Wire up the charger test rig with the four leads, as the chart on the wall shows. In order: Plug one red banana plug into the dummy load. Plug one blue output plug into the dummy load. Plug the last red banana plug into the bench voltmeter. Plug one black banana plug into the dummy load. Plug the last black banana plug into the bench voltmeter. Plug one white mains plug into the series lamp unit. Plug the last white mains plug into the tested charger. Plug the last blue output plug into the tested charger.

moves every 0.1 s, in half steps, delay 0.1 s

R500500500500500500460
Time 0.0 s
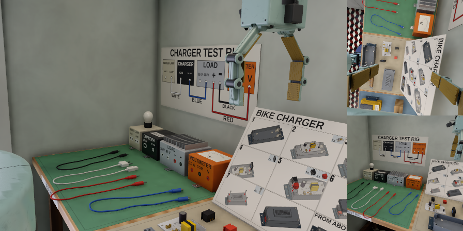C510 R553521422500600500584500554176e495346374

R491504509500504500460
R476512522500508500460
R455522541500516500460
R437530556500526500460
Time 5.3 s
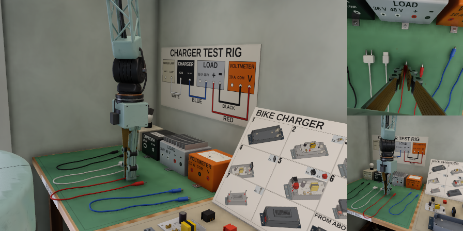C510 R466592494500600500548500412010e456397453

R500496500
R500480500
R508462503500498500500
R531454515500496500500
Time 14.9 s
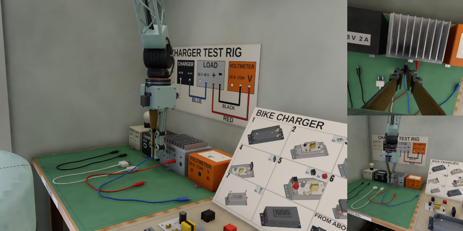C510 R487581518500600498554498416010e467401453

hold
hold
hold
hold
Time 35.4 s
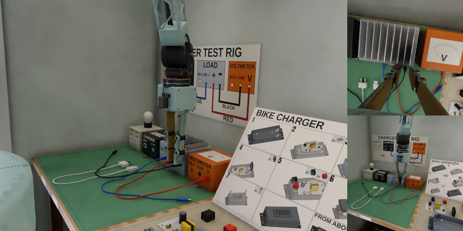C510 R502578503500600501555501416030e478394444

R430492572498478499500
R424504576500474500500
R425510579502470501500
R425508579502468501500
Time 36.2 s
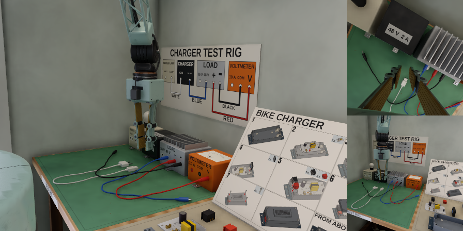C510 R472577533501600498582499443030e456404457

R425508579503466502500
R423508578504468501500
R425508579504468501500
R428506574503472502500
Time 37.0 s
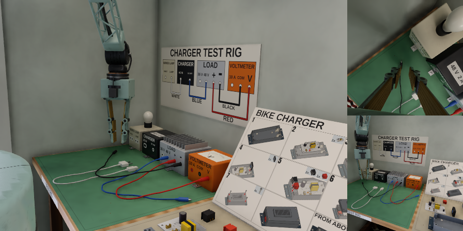C510 R443579563501600498598499482030e436425470

R493502510
R499502502
hold
hold
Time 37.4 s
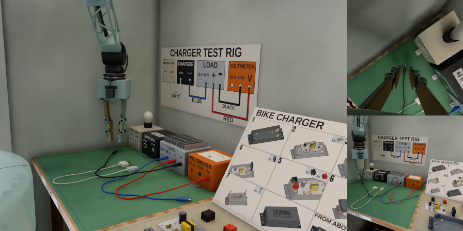C510 R440580567500600499599499483030e435427471

hold
hold
R498512489500500500494
R495528479
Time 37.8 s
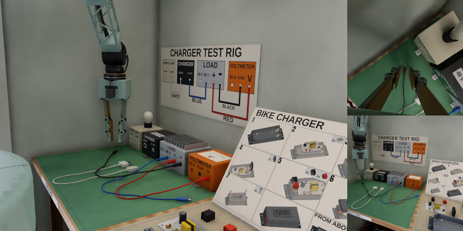C510 R440580567500600500599500483030e435427470

R495544476
R496550482500498500500
R498544489
R500530497
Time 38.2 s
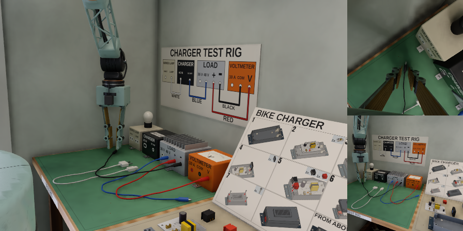C510 R439588562500600500599500483024e435428471

R501512498
hold
R500500500
hold
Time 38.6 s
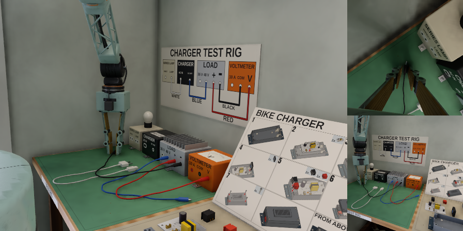C510 R439592562500600500599500484024e435431472

hold
hold
R500500500500500500476
hold
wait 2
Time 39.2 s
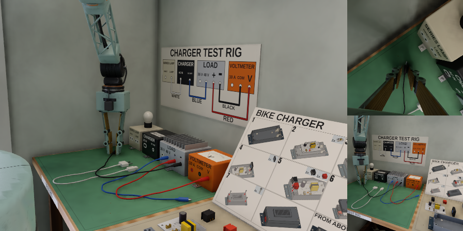C510 R439592562500600500599500484021e435431472

hold
hold
hold
hold
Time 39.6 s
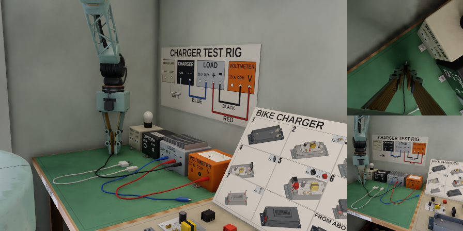C510 R439592562500600500599500484010e435431472

R500496500
R500480500
R502460497
R512438487500504500500
R523430472500508500500
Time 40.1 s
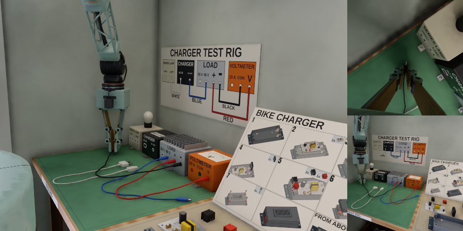C510 R439588562500600500599500484010e435428471

R542450446499512502500
R558478428497518500500
R566498417496522502500
R569498416497524500500
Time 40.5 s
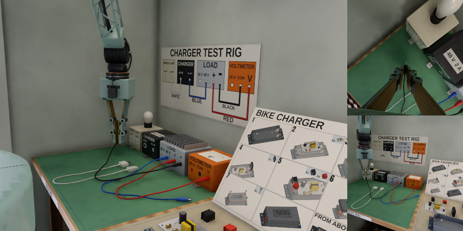C510 R447578552500600502597500475010e440413464

R568500414496526499500
R568500414496528499500
R569500416496528499500
R567500415496528499500
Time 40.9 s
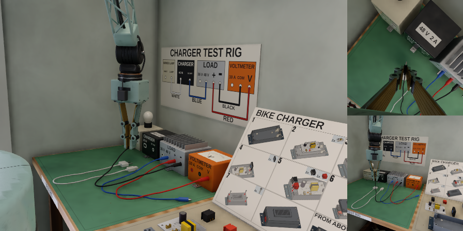C510 R462578534500600502590501457010e450403458

R566500417496530499500
R567500415496530499500
R569500416496528499500
R569500416496528499500
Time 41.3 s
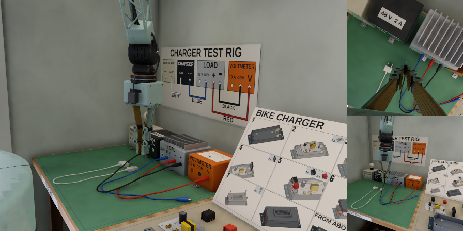C510 R476578517499600502579501439010e460395451

R567500415496528499500
R566500417497526498500
R567500415497524498500
R567500415497522498500
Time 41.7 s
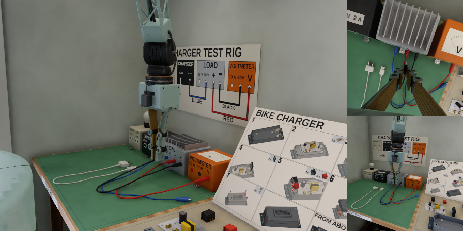C510 R490578499499600501566501425010e471390444

R569500416497518500500
R566502420497512500500
R563512437496506499500
R556522461497502498500
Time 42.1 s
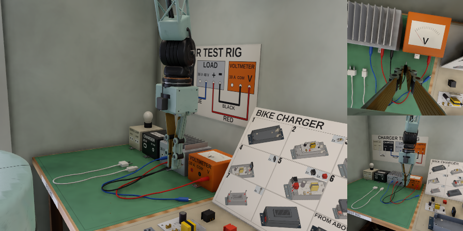C510 R504578481499600501555502417010e483386436

R541528488
R526526504
R511514508
hold
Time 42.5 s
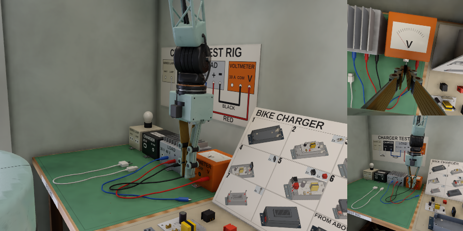C510 R513583477499600500554500416010e491390435

hold
R500500500
hold
hold
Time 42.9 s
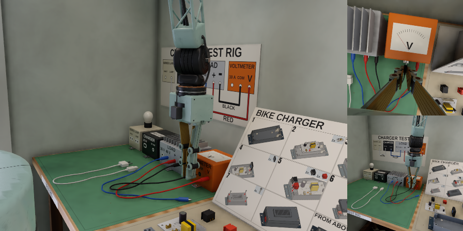C510 R513583477500600500554500416010e491390436

R503500502
R506500505
R511500505
R512500507
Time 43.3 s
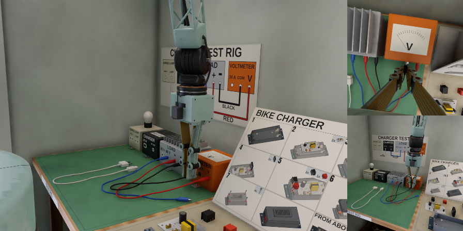C510 R514583478500600500554500416010e491391436

R511500508
R513500509
R517500510
R519500511
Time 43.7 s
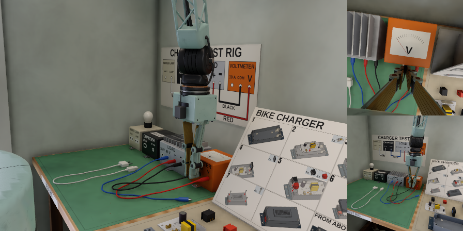C510 R516583479500600499554500416010e492392436

R519500511
R522500514
hold
hold
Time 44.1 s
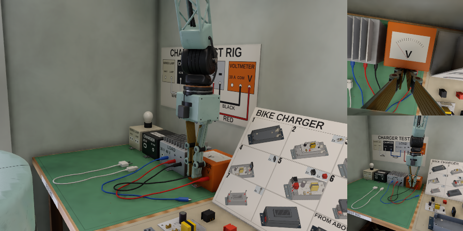C510 R518583480498600499555500416010e494393436

R505500504
R498500499
R497500498
hold
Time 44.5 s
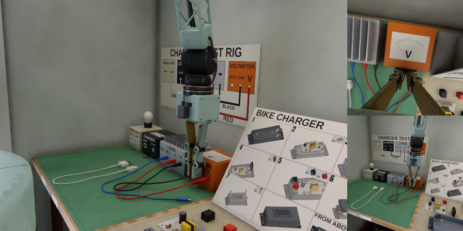C510 R518583480499600500554500416010e493392436

hold
R500498497499500502528
hold
hold
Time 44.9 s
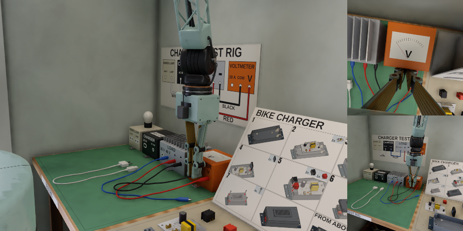C510 R518583480500600500555500416010e493392436

hold
hold
hold
R500490500
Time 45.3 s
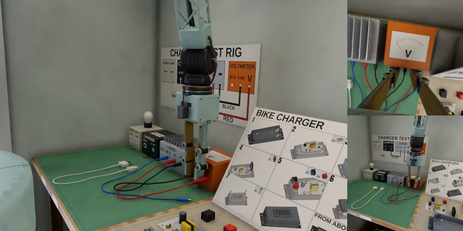C510 R518583480500600500554500416038e493392435

R497472498
R481460509
R456462527
R435478549
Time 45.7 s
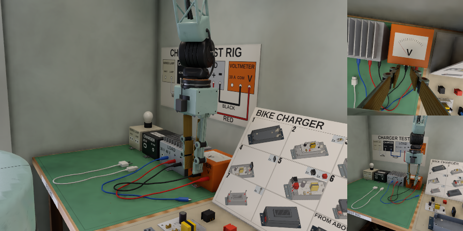C510 R516577481500600501554501416038e491388434

R424494560
R419506567
R416508567500498500500
R416506567
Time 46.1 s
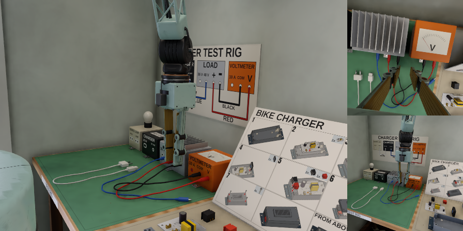C510 R499576494500600499554499416038e479388440

R418506569
R418510569503498502500
R418508569
R418508569503498502500
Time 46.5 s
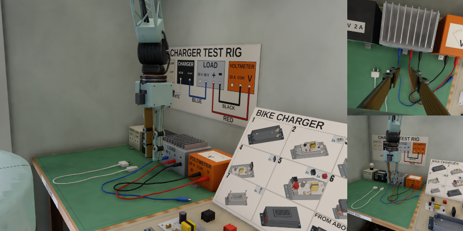C510 R482577508501600499556499417038e465392447

R418508569
R421508564
R429506557
R444504546503498502500
